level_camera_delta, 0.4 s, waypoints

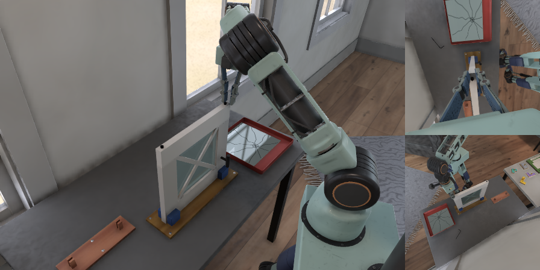R 103 575 964, -1 100 0, 87 1 -49, 18. Base. Camera 934, 1 61 79, 100 -2 0

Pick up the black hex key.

R488501489501500499500 B500500500
